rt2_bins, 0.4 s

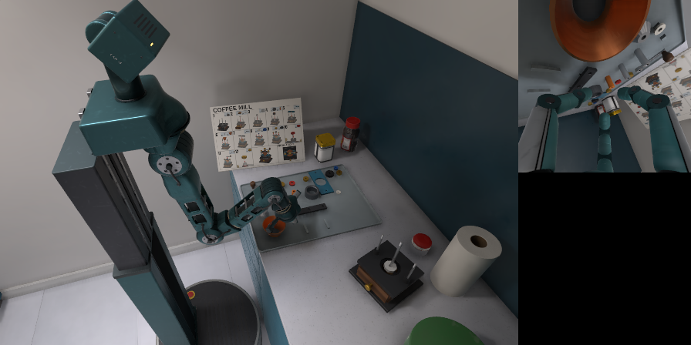R 429 65 107, 33 66 -68, -20 75 63, 45, tips 0 -31 153, 27 16 153, -26 15 152. Base. Camera 191 -666 991, 13 72 -68, 98 -21 -4

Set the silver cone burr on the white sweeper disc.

0 111 141 125 89 123 172 178 128 128 128 128 128 128 128 128 128 128 128 128
